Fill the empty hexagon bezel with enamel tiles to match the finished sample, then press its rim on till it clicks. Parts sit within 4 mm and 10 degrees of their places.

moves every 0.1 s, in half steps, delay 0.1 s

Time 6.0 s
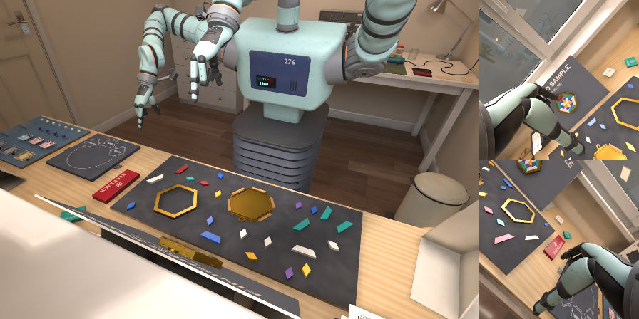C536 R425600441504600506460508409061t513489603i513589604m505536563e426534531 L485548374500600500540500591061t513511603i513411604m505464563e567494376

R502498499
R501498497500498500500
R500500496500496500500e493512495
R498500492500492500500e491524491
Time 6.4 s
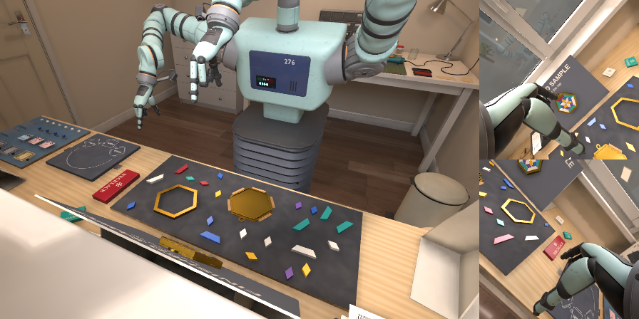C536 R424601440504600507462508408061t513489603i513589604m505536563e425535530 L485548373500600500540500591061t513511603i513411604m505464563e567494376

R498500487501490497500e488530490
R499502480500486496500e485536488
R501502475498482496500e482542482
R502502470498478496500e478546475
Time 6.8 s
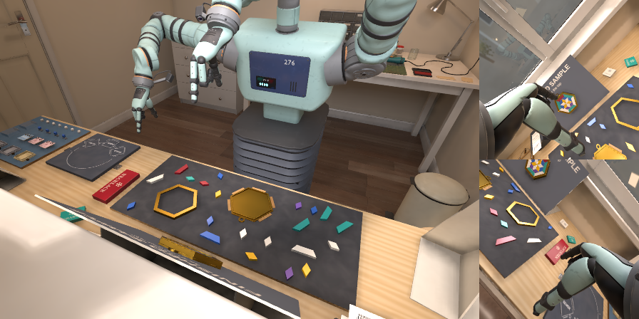C536 R424602436506600507472509404061t513489603i513589604m505536563e422543528 L485548373500600500540500591061t513511603i513411604m505464563e567494375

R504500464496474497500e477548469
R508496458496470497500e474546462
R511492452495466496500e473544455 Le497502499
R517488449494462496500e475540450
